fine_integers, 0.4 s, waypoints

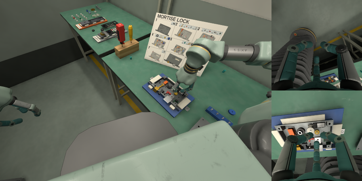R 346 -347 68, 2 -1 -100, -97 26 -2, 23, tips 0 -20 146, 17 10 147, -17 9 147. L 353 330 170, 0 0 -100, 94 33 0, 41, tips 0 21 147, 18 -11 147, -37 -22 146. Base. Camera 93 -21 537, 54 -17 -82, -29 -96 0
34595,-34652,6796,-19113,24854,-348,2278,0,-1953,14632,1682,1009,14681,-1666,918,14673,35266,32966,17050,-18164,-25600,21,4065,0,2059,14660,1844,-1081,14686,-3703,-2187,14637,0,0,0

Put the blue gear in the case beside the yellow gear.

38362,-29974,8475,-18754,25125,-351,3867,0,-2726,14631,2371,1403,14682,-2348,1406,14674,35266,32966,17049,-18160,-25593,29,4053,0,2053,14661,1908,-1081,14722,-3705,-2197,14631,-12,-7,-1
